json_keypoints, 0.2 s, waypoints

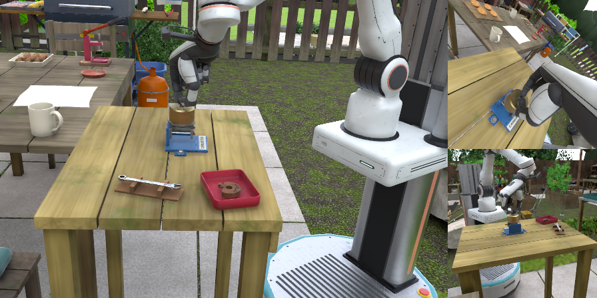R 599 -176 109, 2 0 -100, -15 -99 0, 0, tips 24 53 154, 26 78 157, 9 64 89, -14 60 80, -31 59 73. Base. Camera 1139 784 477, -53 -75 -40, -83 55 6
{"arm": {"points": [596.7, -175.4, 229.0, 600.2, -165.9, 109.1, 597.2, -185.6, 109.1], "thumb": [24.2, 53.4, 154.3], "index": [26.0, 78.2, 156.7], "middle": [9.2, 63.7, 88.9], "ring": [-14.2, 60.4, 79.7], "little": [-31.2, 59.1, 72.7]}, "base": [0.0, 0.0, 0.000]}

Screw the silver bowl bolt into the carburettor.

{"arm": {"points": [599.4, -173.6, 228.2, 604.9, -164.8, 108.2, 593.8, -181.4, 108.1], "thumb": [25.1, 59.2, 151.4], "index": [27.0, 72.3, 153.6], "middle": [9.1, 63.7, 88.8], "ring": [-14.2, 60.0, 79.9], "little": [-30.4, 58.7, 72.8]}, "base": [0.0, -0.1, 0.000]}
